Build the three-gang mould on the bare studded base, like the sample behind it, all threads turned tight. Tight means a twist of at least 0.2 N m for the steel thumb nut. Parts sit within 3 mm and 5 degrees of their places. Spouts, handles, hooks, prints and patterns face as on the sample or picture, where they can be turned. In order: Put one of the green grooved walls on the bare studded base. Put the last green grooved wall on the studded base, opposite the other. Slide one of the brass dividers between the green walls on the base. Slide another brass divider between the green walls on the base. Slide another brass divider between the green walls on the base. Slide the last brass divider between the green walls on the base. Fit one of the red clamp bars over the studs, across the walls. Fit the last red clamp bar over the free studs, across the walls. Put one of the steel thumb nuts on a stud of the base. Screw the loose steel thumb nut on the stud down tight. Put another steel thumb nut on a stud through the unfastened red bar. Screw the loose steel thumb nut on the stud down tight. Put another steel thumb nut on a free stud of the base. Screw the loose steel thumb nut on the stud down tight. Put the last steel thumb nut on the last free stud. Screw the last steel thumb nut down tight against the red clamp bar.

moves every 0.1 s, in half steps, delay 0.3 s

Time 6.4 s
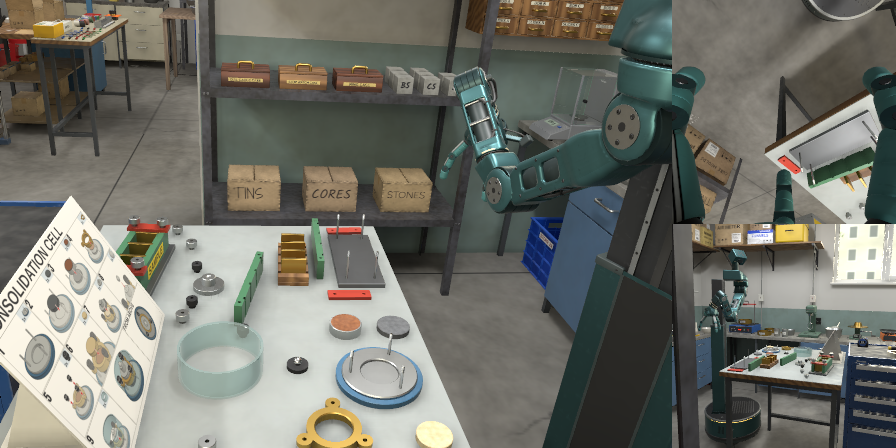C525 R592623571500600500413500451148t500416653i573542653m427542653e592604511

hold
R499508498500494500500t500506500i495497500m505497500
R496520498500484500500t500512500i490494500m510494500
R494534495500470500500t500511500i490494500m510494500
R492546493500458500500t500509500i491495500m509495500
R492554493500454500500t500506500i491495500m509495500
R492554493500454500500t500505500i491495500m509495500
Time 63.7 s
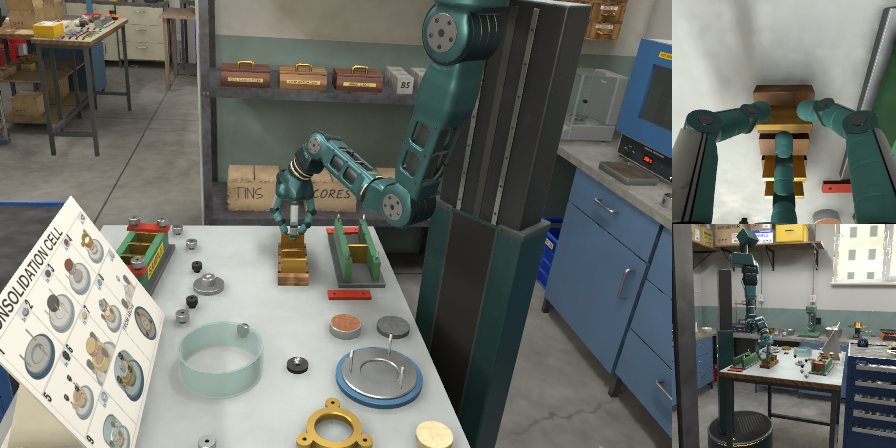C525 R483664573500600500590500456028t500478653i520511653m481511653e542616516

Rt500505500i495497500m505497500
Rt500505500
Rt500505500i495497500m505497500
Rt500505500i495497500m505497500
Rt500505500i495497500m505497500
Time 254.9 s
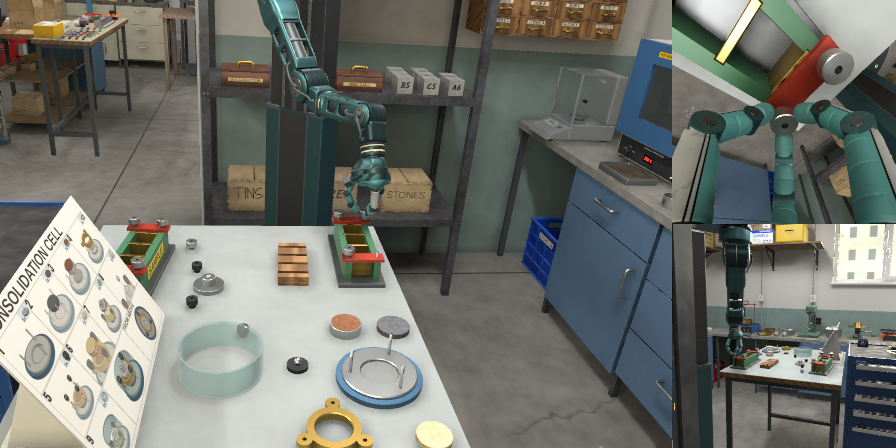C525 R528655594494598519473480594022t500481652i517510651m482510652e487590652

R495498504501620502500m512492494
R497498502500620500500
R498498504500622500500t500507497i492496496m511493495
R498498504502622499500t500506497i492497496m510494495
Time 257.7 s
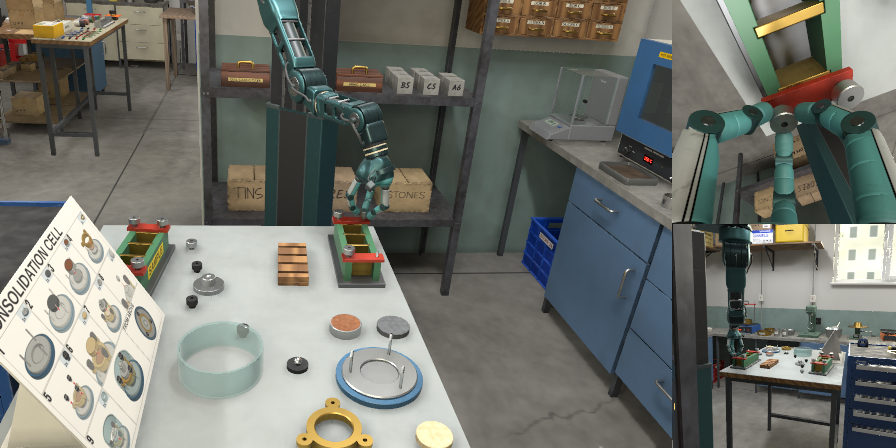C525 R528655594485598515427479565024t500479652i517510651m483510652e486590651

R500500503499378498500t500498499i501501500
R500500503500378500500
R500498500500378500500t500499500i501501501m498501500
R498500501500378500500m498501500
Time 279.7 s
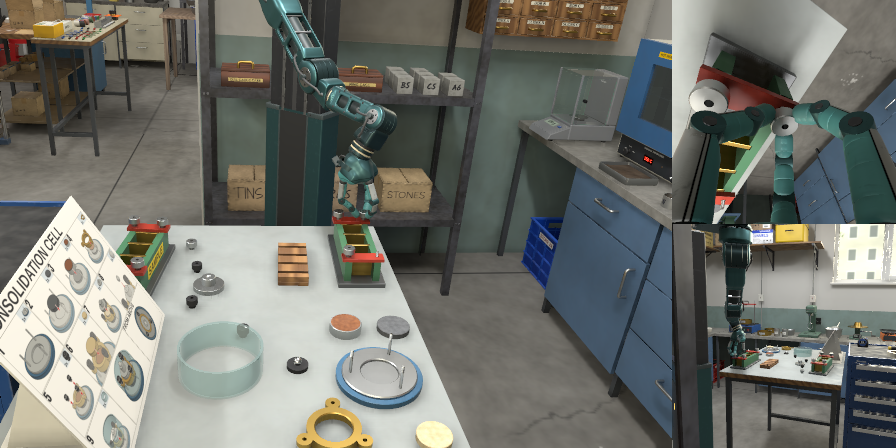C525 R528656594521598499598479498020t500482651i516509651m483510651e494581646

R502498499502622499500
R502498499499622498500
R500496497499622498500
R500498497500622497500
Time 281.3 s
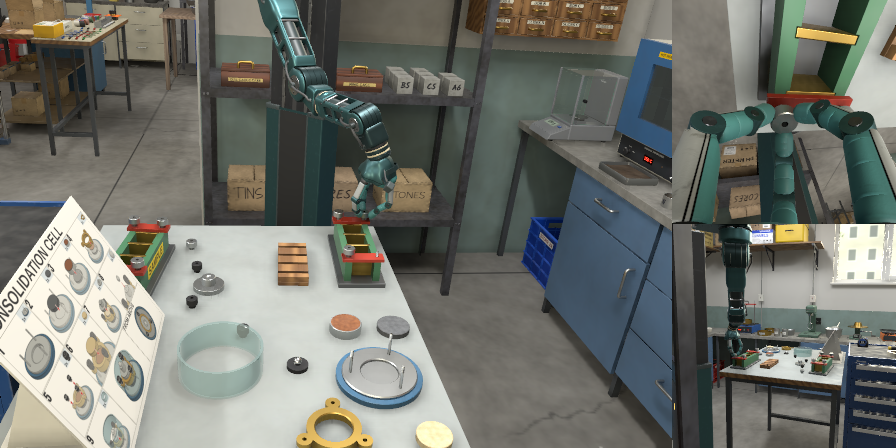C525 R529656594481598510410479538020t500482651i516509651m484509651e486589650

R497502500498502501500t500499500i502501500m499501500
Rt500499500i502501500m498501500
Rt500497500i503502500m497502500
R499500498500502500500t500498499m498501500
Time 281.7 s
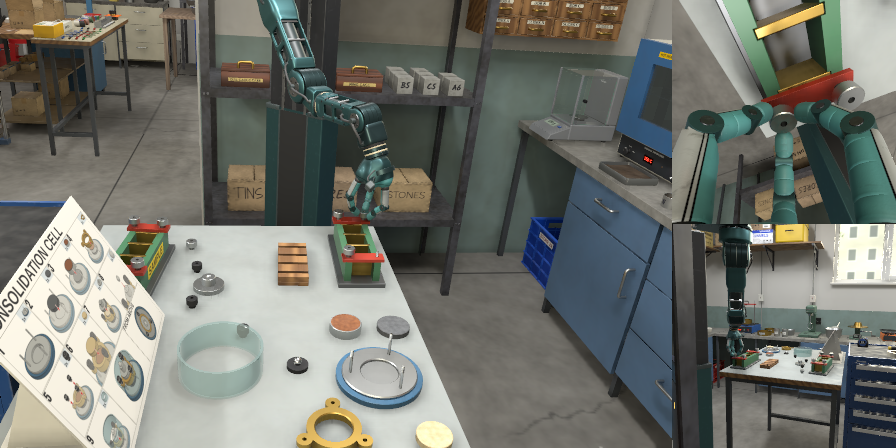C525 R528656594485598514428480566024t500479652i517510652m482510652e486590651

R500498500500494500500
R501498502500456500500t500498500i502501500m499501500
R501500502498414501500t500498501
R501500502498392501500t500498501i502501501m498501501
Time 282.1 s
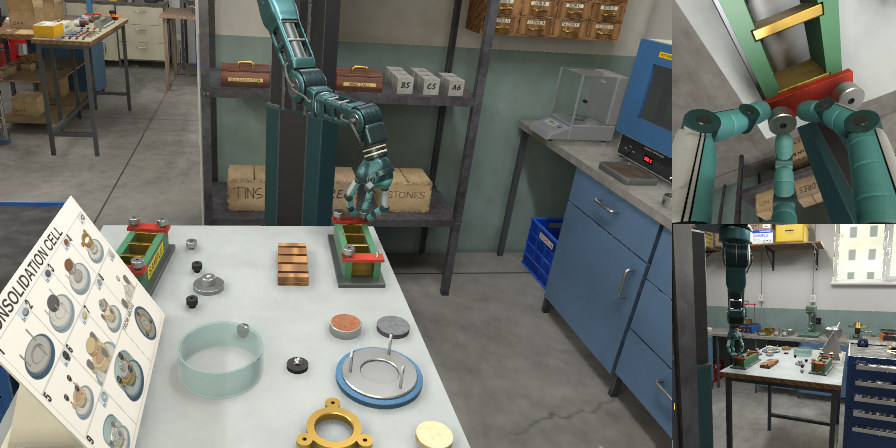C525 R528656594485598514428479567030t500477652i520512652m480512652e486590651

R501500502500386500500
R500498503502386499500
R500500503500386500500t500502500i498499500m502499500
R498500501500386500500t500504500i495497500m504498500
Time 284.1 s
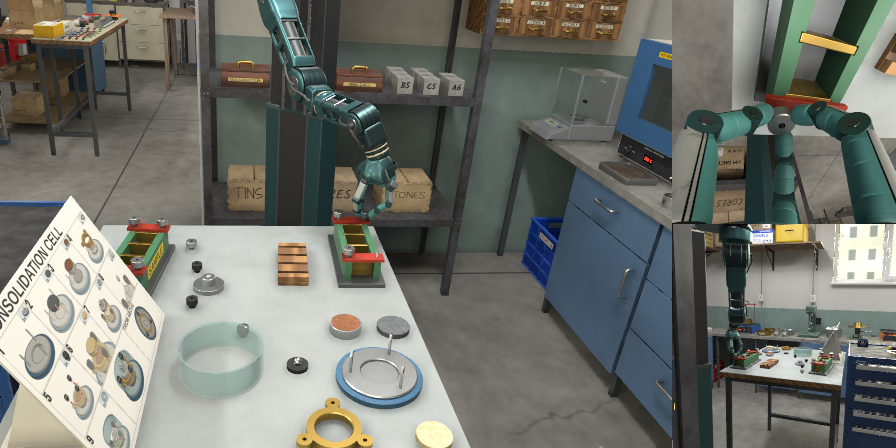C525 R528656594480598505405480526020t500480651i514508650m483510652e486589650

R500500503501528502500
R502500503501528502500m532481476
R502500503500524500500t500517491i481490487m525484483
R501500502500492500500t500506498i494496497m510494496
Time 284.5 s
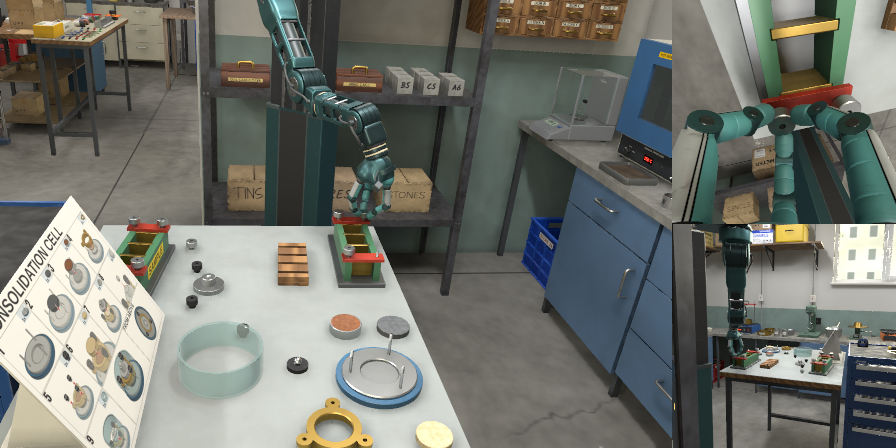C525 R528656593483598510418480553020t500481650i513508650m482510652e486590651

Rt500499500i501500500m501500500
Rt500499500i501501500m499500500
Rt500499500i502501500m499501500
R501500502t500498500
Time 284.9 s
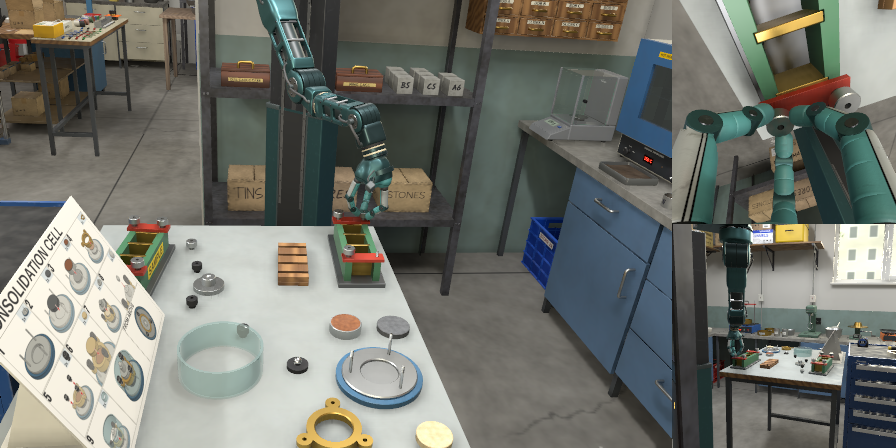C525 R527656593484598512423480560020t500480650i513507650m482511652e486590651

Ri501501500m499501499
R501500502t500498500
R504500502500498500500t500500499
R505502504501496502500t500501500i500500499
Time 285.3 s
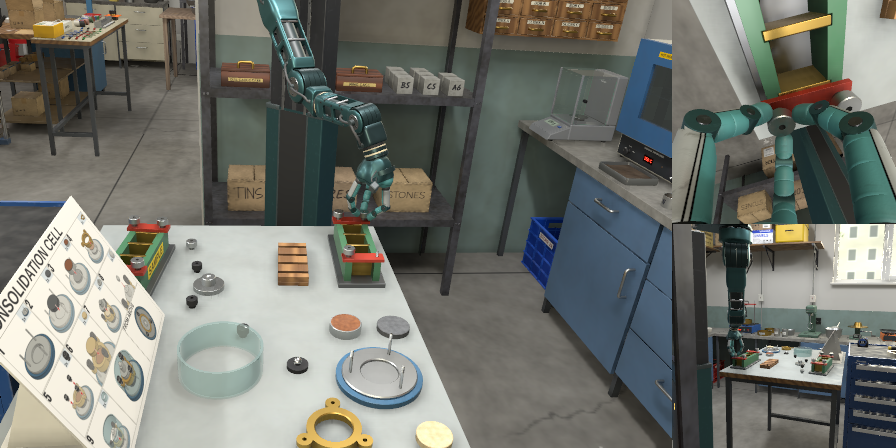C525 R528656593484598512421480558026t500478651i516509651m479512653e486590651

R504502502501496502500i500500499
R503500500500496500500t500501500
R501500502499494498500i498499499
R501500502500482500500
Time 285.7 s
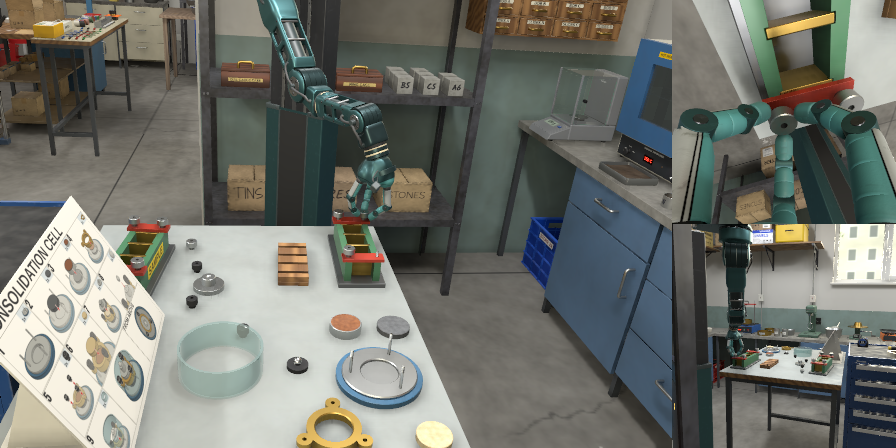C525 R528656594483598512420479557028t500478650i517510651m479512652e487589651

R501500502500448500500i497498499
R501500502500414500500
R501500504500398500500i497498499
R501500504500396500500t500499502i503502502m502499501
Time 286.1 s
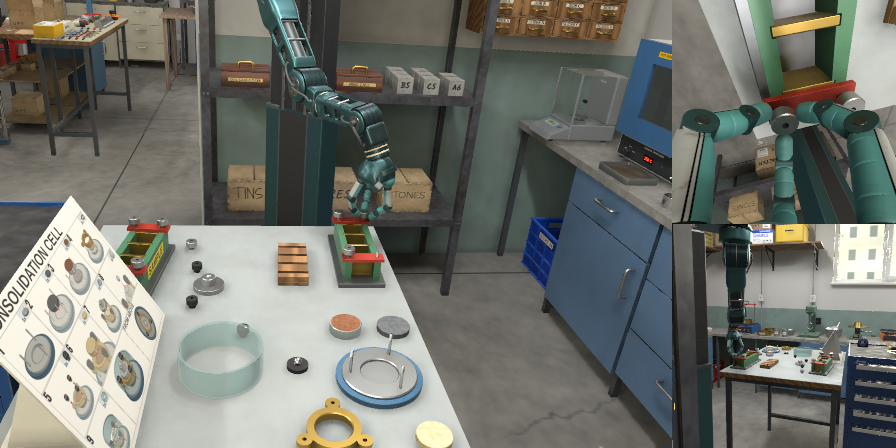C525 R529656594482598511417479551028t500479650i518511651m479512652e487589651

R501498502502396499500t500496502m503498501
R501498502502412499500
R500500500500450500500i502501501m505497500
R499500498500486500500t500508497i491495496m510494495
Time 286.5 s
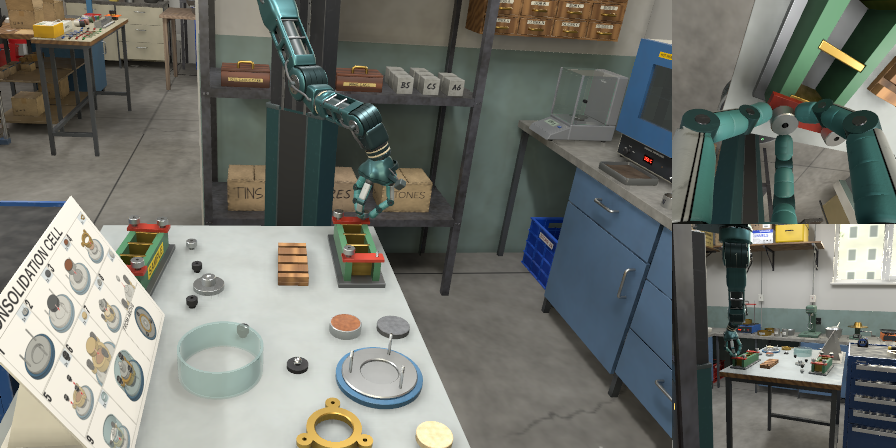C525 R529656594479598497403479487028t500478651i518511651m479512652e487587648

R499500498500504500500t500521491i476486486m524486485
R502500499500516500500t500530483i465480473m535480471
R502498499500540500500t500526484i466480472m536479470
R500498497500564500500i466481473
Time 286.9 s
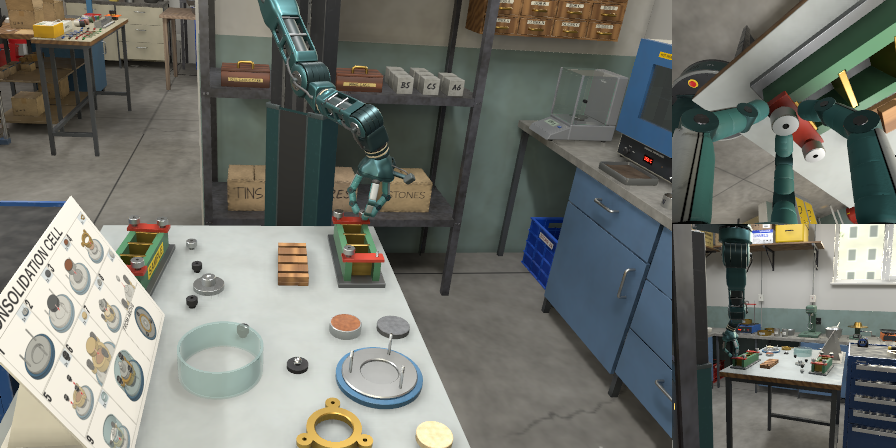C525 R529656594482598489416479449028t500476652i519511652m482510653e488584646

R500498497498576501500t500523486
R499498498498578501500t500522487
R499498498500576500500
R499498498500578500500
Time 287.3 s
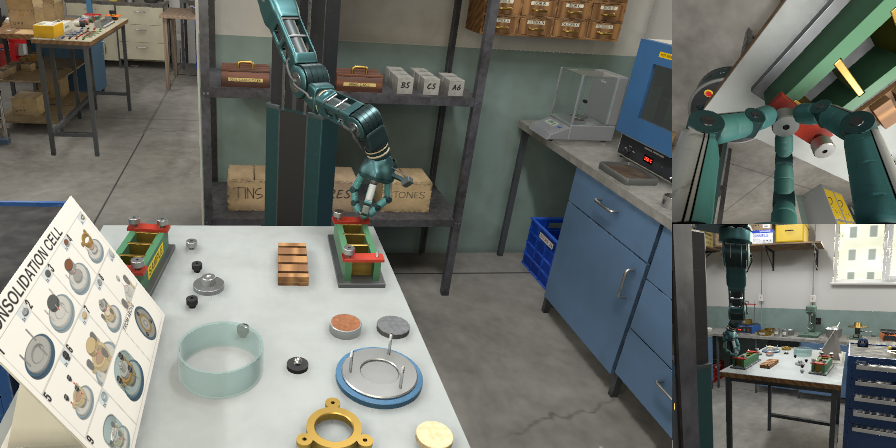C525 R529657594480598495406479473019t500484649i516509650m483510652e488586647

R496498498498580501500
R496498501500570500500t500513493i476487485m527485482
R495498504500542500500t500502499i494497497m508495496
R497498502t500499500i501500500m500500499
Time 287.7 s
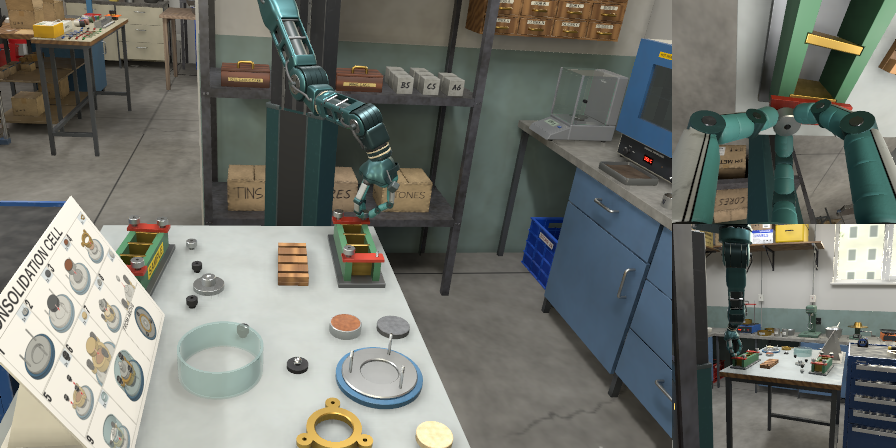C525 R529656593480598506406479526019t500486648i516509651m482510652e487588649

R497498502t500498500
R497498502t500498500i500500499m499501500
Rt500498500i501501500m499501500
Rt500498500m498501500
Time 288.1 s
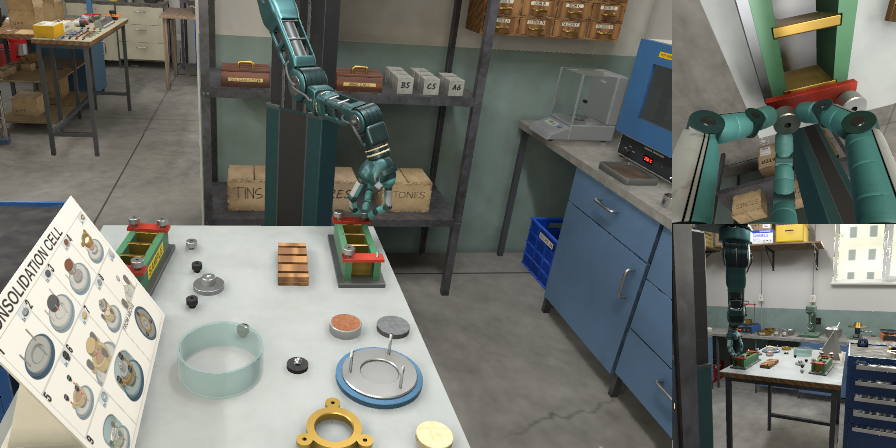C525 R529656593483598512419479555022t500484649i518511652m482510652e487589650

Ri501501500
hold
hold
hold
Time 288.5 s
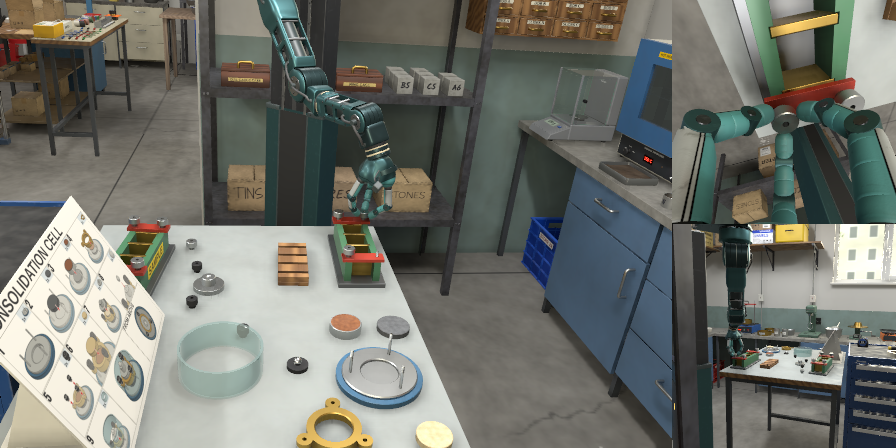C525 R529656594483598512419479555027t500480649i519511651m480511652e487589650

R500500500
hold
R502500499
hold
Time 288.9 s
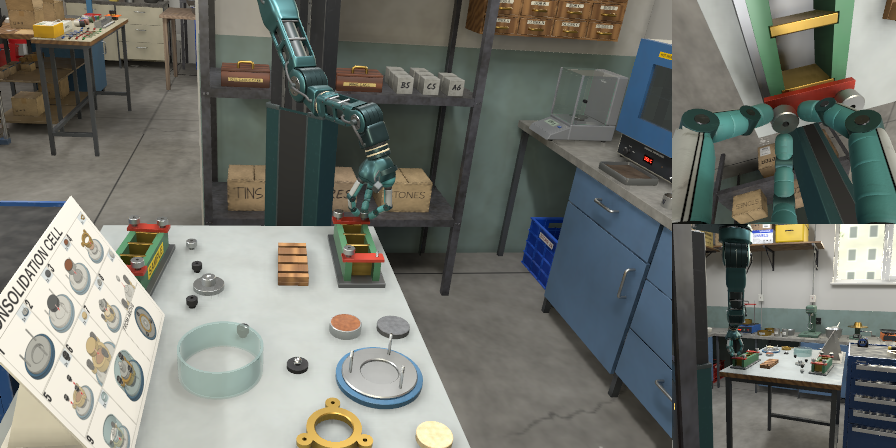C525 R529656594483598512419479555028t500480649i520512651m479512652e487589650

Ri501500500m498501500
Rt500497502i502501501
R498484501t500495503i503501501m498501500
R498460501
R489450499498504497500t500497501
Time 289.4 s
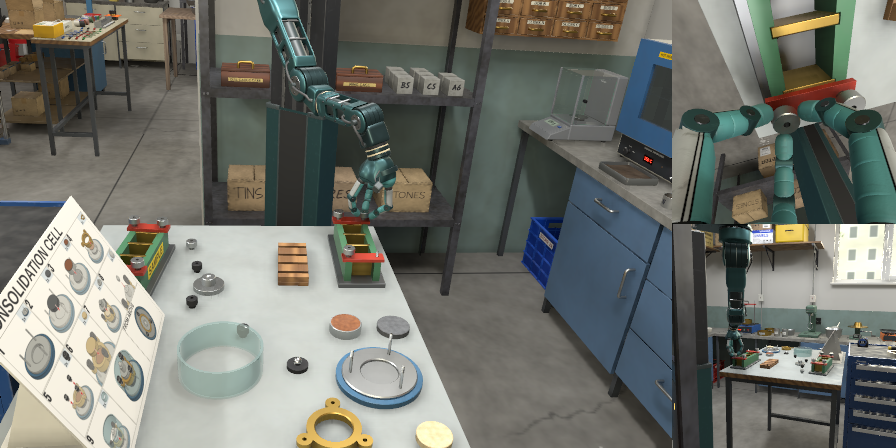C525 R529656594483598512419479555029t500480649i521512651m478512652e487589650

R471454495496510495500t500498500
R440470488492518493500t500498500
R411486483491526492500
R387500478492530493500
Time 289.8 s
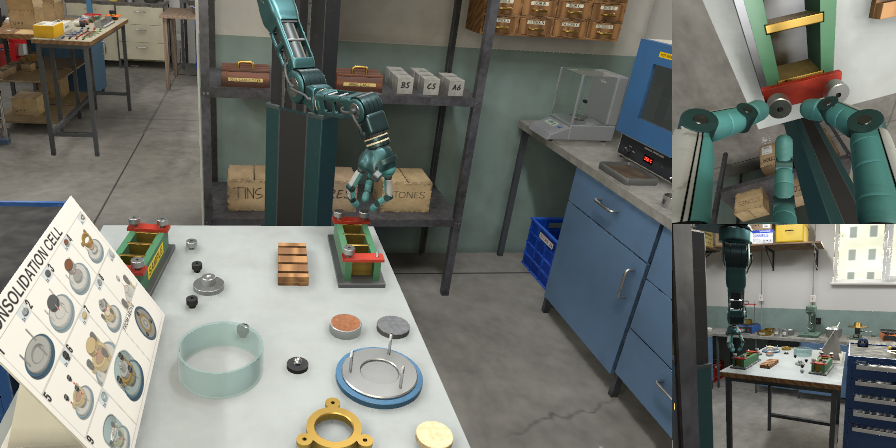C525 R528648593484598511420481557035t500475652i523513652m477513652e486590651

R378506476492530493500
R375508475494530495500
R376510477495530496500
R376512477495530496500
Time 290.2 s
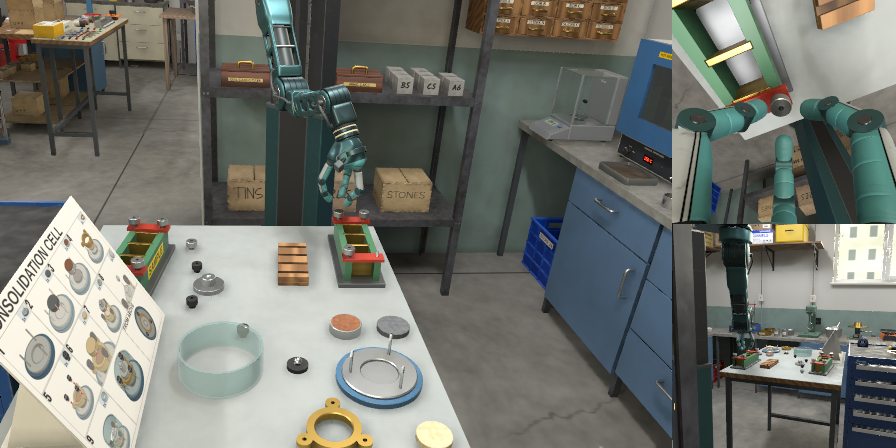C525 R508646589492599507431489572036t500473652i523513652m477513652e475597656

R376514477495530496500
R378514476496528498500
R376514477497528500500
R376514477496530501500
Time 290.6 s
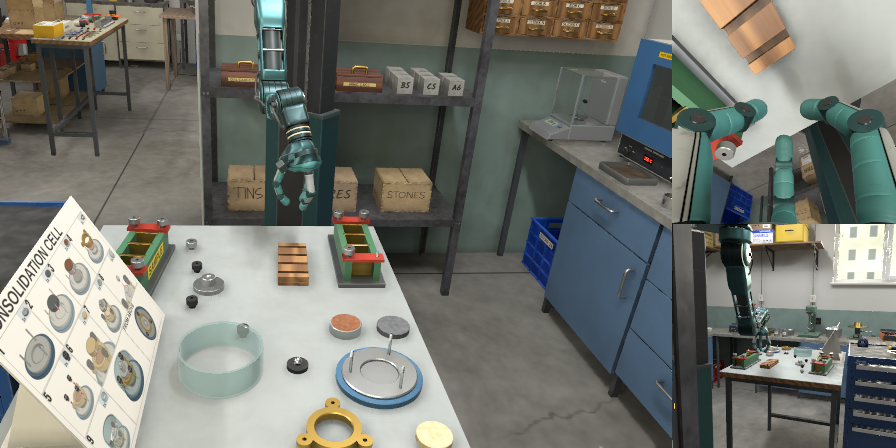C525 R482648584497600504449495586036t500473652i523513652m477513652e463602660

R376514477496530501500
R378516476497530500500
R379518477497530500500
R386520480498528501500
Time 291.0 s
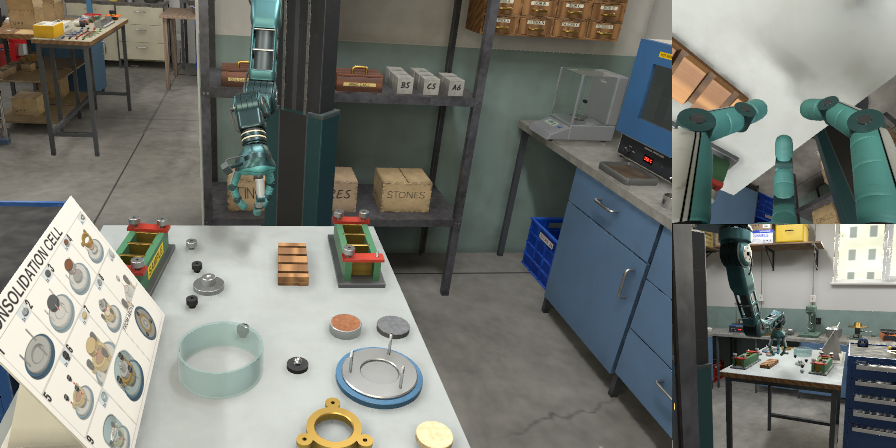C525 R456651579499600502468498595036t500473652i523513652m477513652e454602660

R398522483498526501500
R422528484497522500500
R447538490497518500500
R471542495498512501500
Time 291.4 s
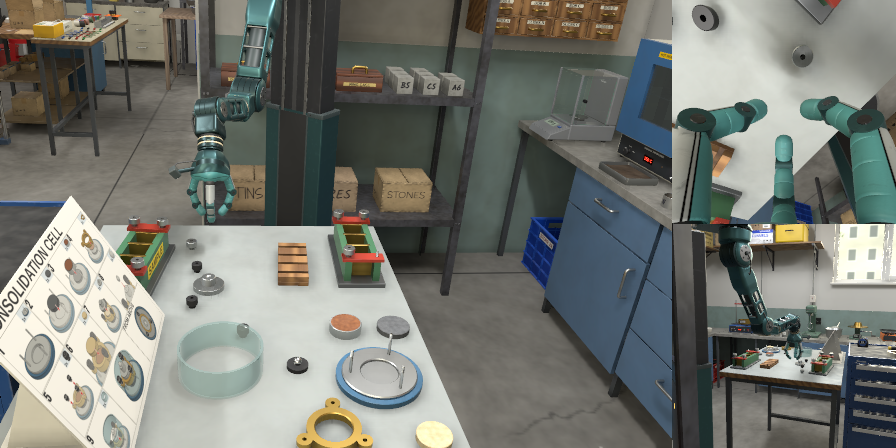C525 R431655575500600501489499599036t500473652i523513652m477513652e445600657

R490540497
R500528500
R501514502
hold
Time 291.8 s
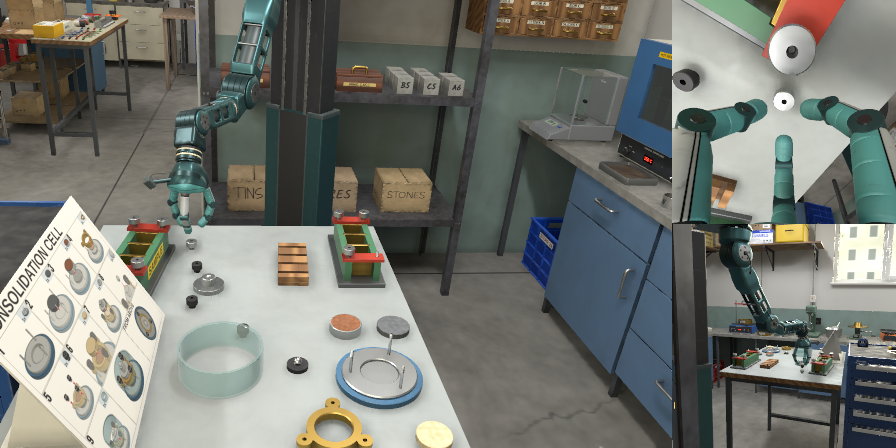C525 R421663573501600500501500600036t500473652i523513652m477513652e440597653

R500500500
hold
R501512502
R501530502
R501538502
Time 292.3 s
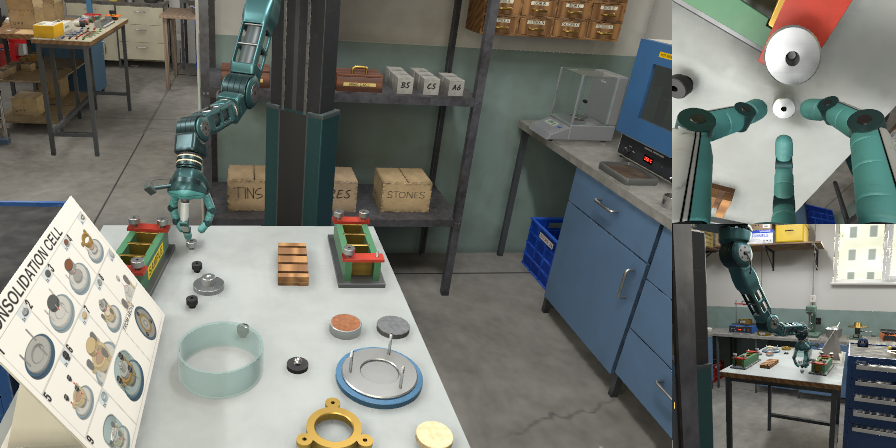C525 R421666573500600500501500600036t500473652i523513652m477513652e440597653

R500532500
R500520500
hold
hold
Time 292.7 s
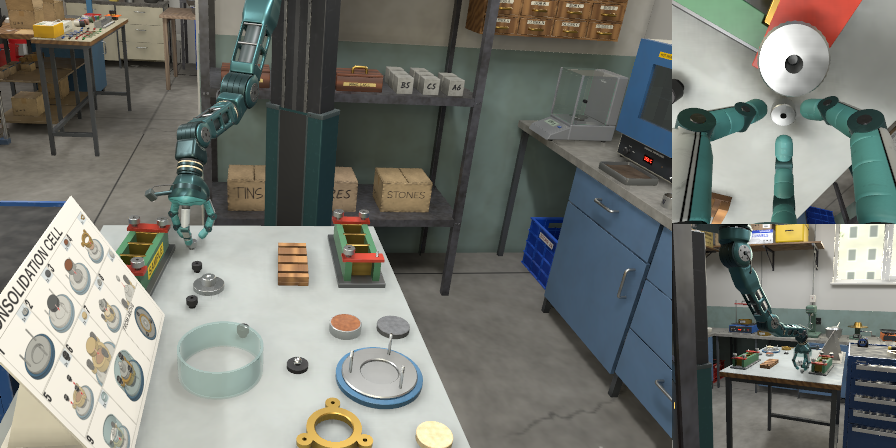C525 R421671573500600500501500600036t500473652i523513652m477513652e440596652

R500500500i499500500
Rt500504500i496498500m504498500
hold
Ri496498500m504498500
Rt500504500i496498500m504498500
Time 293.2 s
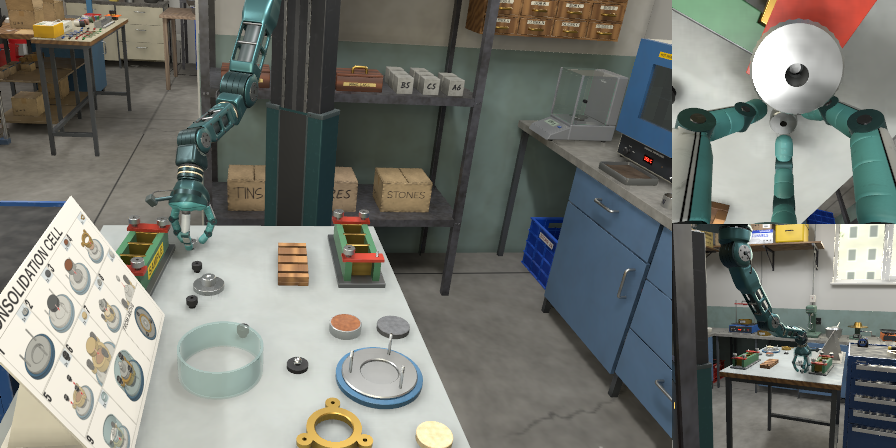C525 R421673573500600500500500600036t500473652i523513652m477513652e440596651

Ri496498500m504498500
Rt500503500i496498500m504498500
Rt500501501i499500500m499500500
Rt500503499i495497498m505497498
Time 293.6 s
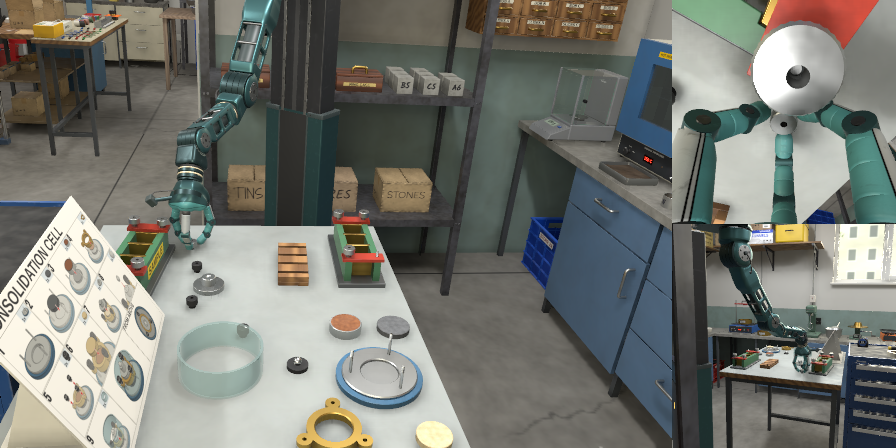C525 R421673573500600500500500600027t500478652i518511652m481511652e440595651

Rt500507497i490494495m510494495
Rt500510495i486492492m515492492
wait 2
R500474500m513493493
R500448500
R500424500
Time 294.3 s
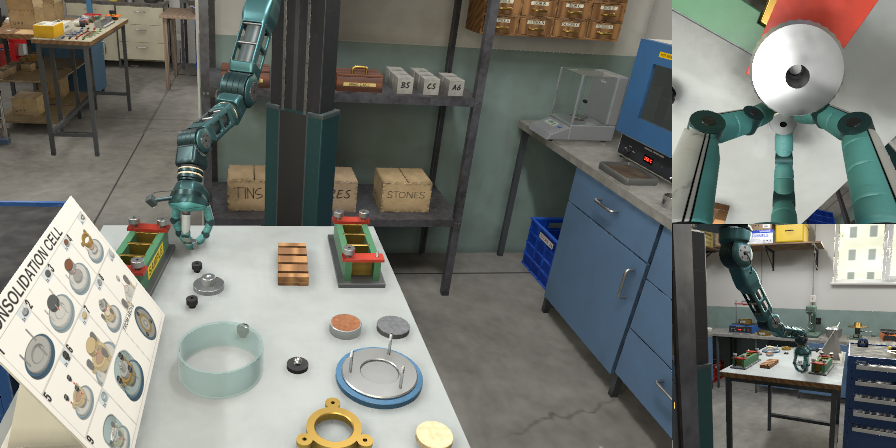C525 R421673573500600500500500600021t500481652i516509652m484509652e440595651

R501410502
R500410500
R500422500
R500440500
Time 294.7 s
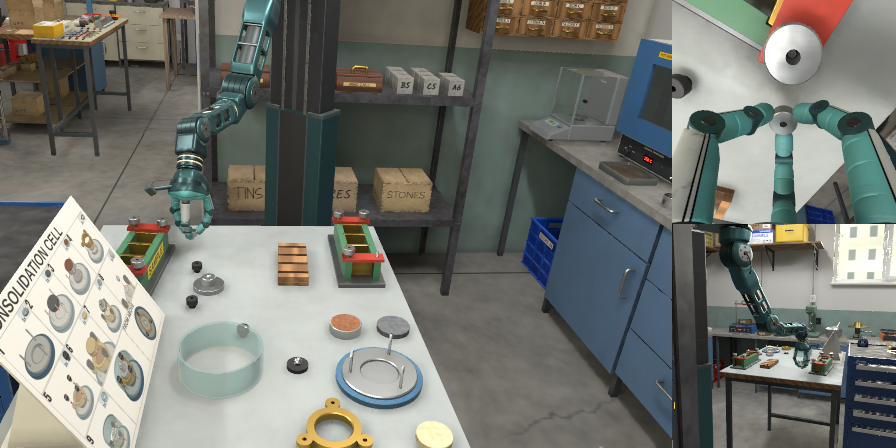C525 R421664573500600499500501600021t500481652i516509652m484509652e441597653

R500458500
R499476498
hold
hold
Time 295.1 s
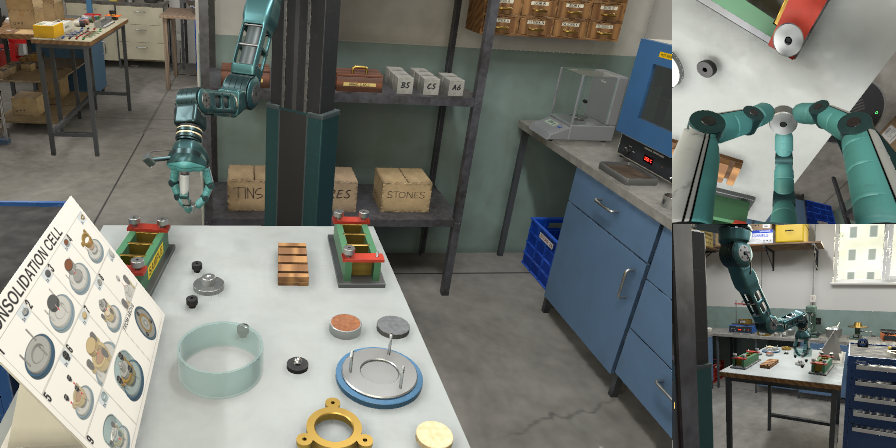C525 R421648573500600499501501600021t500481652i516509652m484509652e441598654

hold
B500500497
B501500489
B503500476
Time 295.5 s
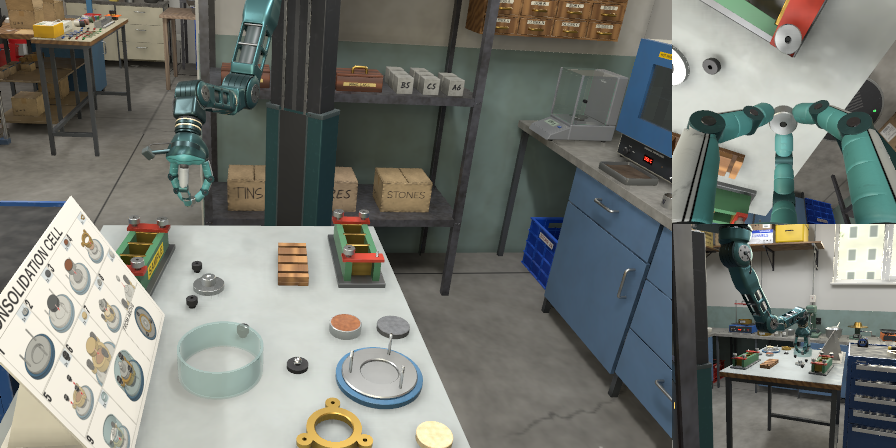C525 R421645573500600500501500600021t500481652i516509652m484509652e440597653

R498500501 B505500463
R496500501 B506500451
B506500442
B507500434
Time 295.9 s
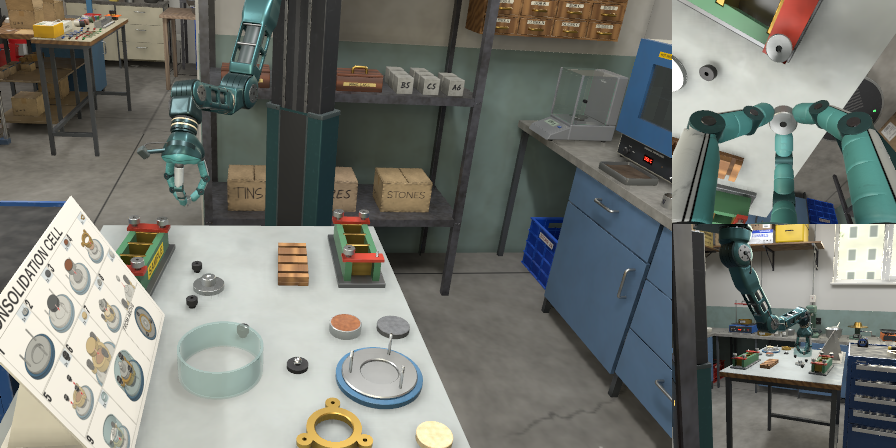C525 R416644574500600500504500600021t500481652i516509652m484509652e438597653

B508499428
R500498503 B509499423
R498500501 B509499422
B509499421
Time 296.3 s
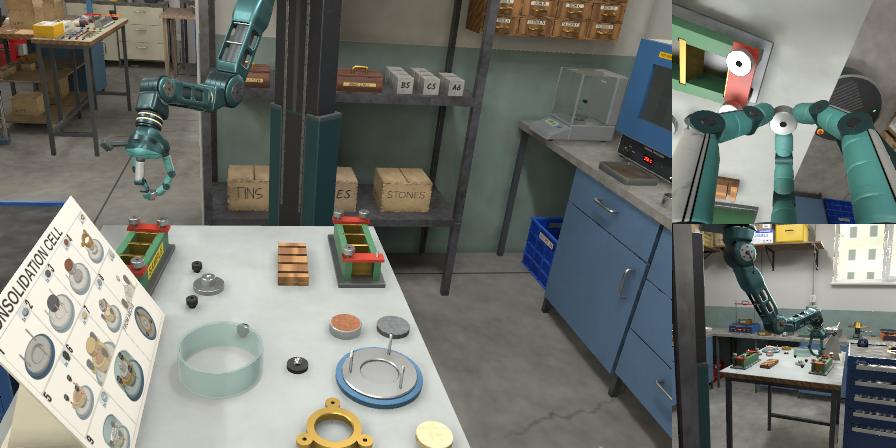C525 R392645582500600500520500598021t500481652i516509652m484509652e427597657

B509499424
B508499428
B507499435
B506499442
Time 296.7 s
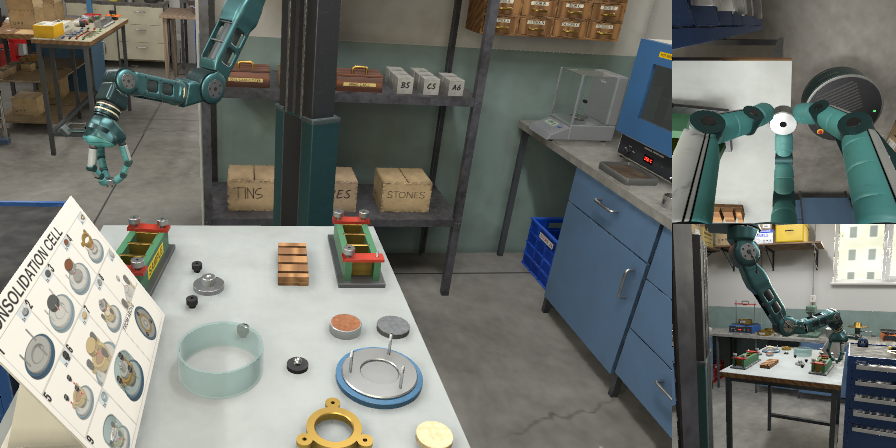C525 R361645599500600500542500591021t500481652i516509652m484509652e412597664

B505500453
R502498499501500502500 B504500463
B503500475
R503500498 B502500487
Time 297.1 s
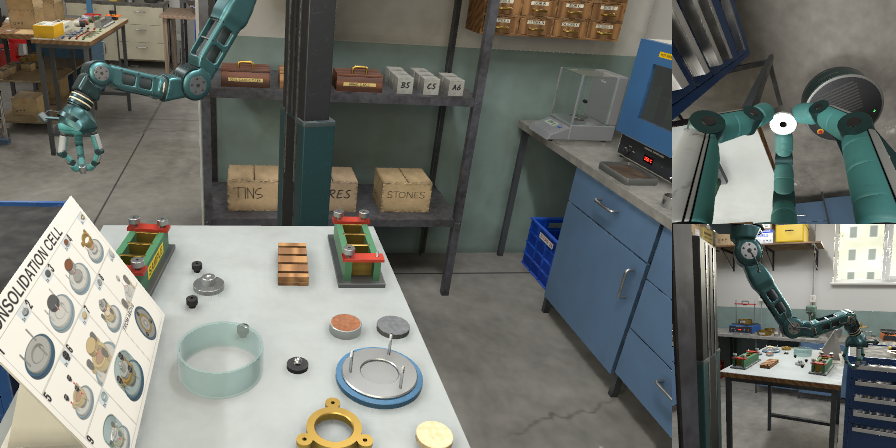C525 R339645620500600500559500581021t500481652i516509652m484509652e402597673

R503500498 B498500494
Ri488493494m512492494 B491500493
B481500485
B472500475
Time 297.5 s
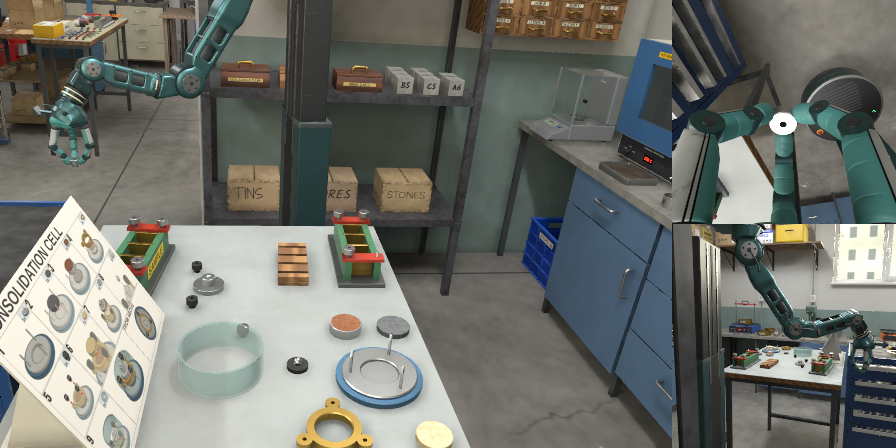C525 R331645629500600500565500576021t500481652i516509652m484509652e398597677

B465501467
B458501461
R502498503 B451502456
B444502451
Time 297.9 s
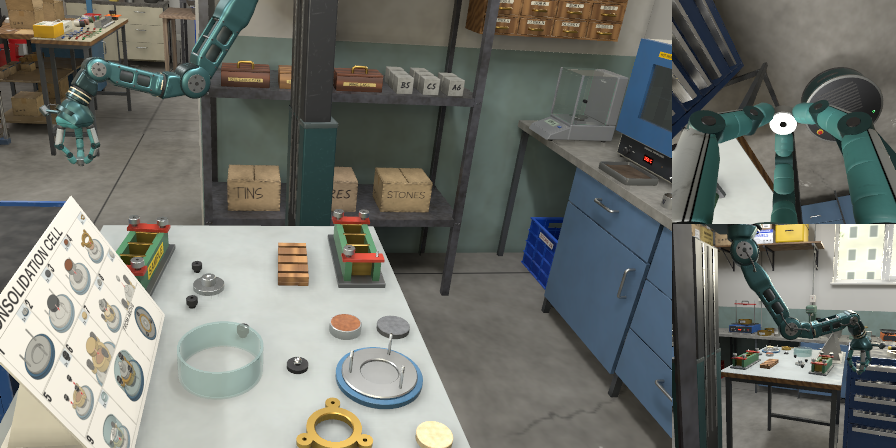C525 R334645635500600500568500573021t500481652i516509652m484510652e404597681

R501498502 B439503446
B434504443
B431504439
B429504439
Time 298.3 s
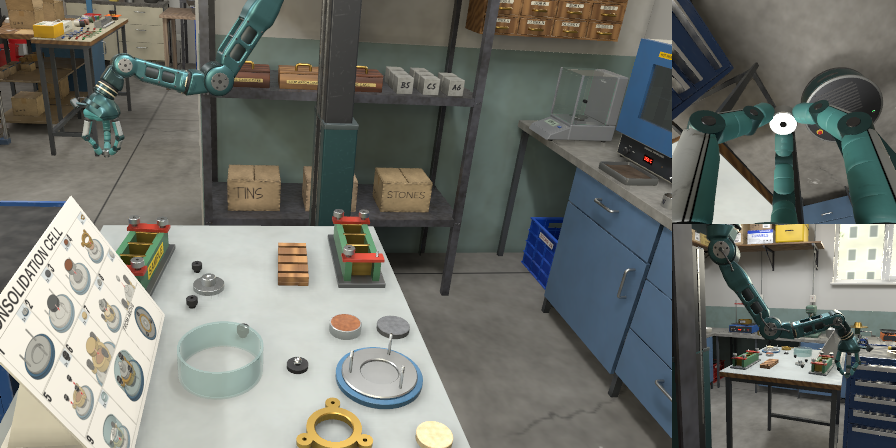C525 R346645656500600500577500564021t500481652i516509652m484510652e420597692

B429504439
B428505437
B429505439
B431504442
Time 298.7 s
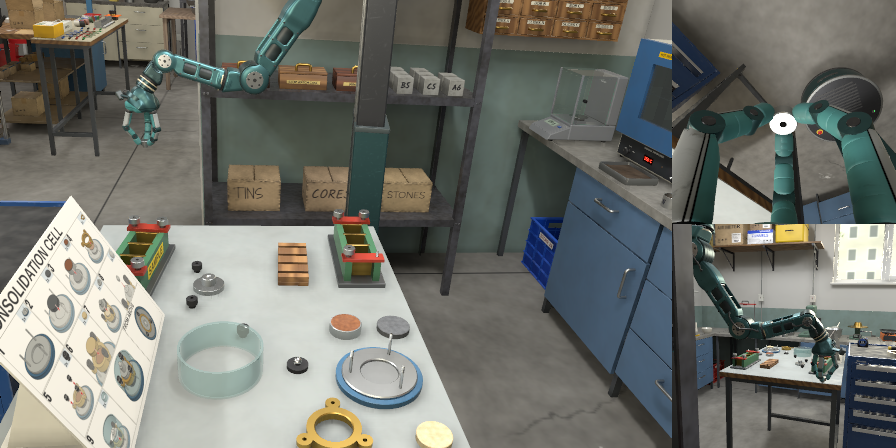C525 R368644682500600500587500550021t500481652i516509652m484510652e447597705

Rm512492494 B434504446
Rm512492494 B439504448
Rm512492494 B443503452
R496502498m512492494 B450502460
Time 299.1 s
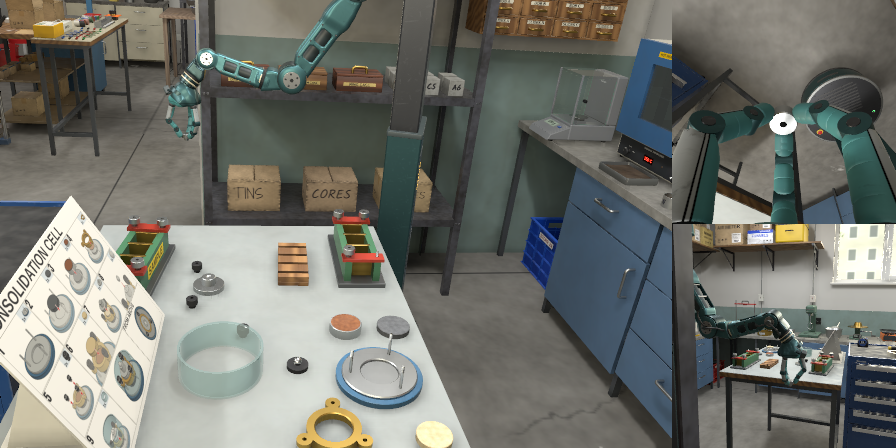C525 R394645705500600500594500533021t500481652i516509652m484510652e476597713

Rm512492494 B457502465
Rm512492494 B464502469
Rm512492494 B471501476
Rm512492494 B480501485
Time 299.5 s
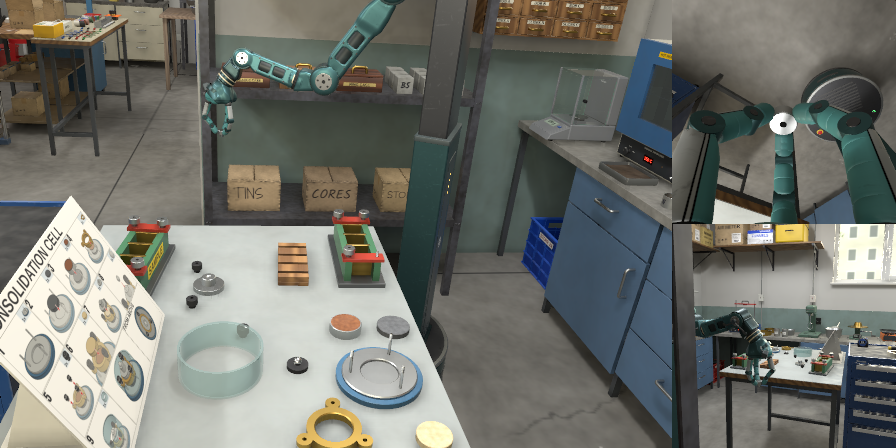C525 R419644719499600500598501519021t500481652i516509652m483510652e501597715

R496502498m512492494 B490501492
Rm512492494 B495501496
Rm512491494 B491501498
Rm512491494 B479501498
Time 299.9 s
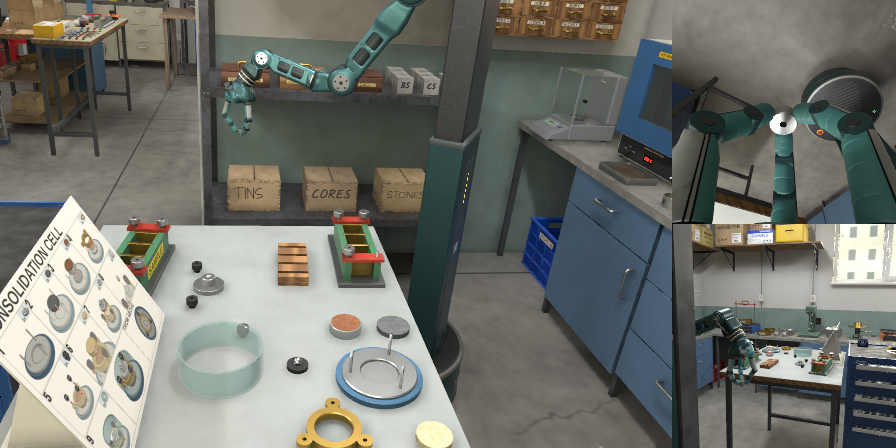C525 R432644725499600500599501512021t500481652i516509652m483510652e513597715

Rm512491494 B466501500
Rm512491494 B456501504
Rm512491494 B447500505
Rm512491494 B440500505
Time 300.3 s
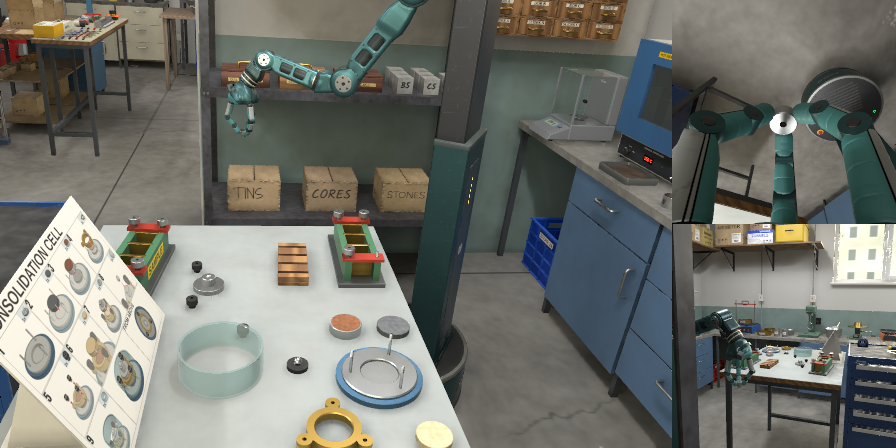C525 R434646725500600500599500511021t500481652i516509652m484510652e518597713

Rm512491493 B435500503
Rm512491493 B433500502
Rm512491493 B434500503
Rm512491494 B435499503
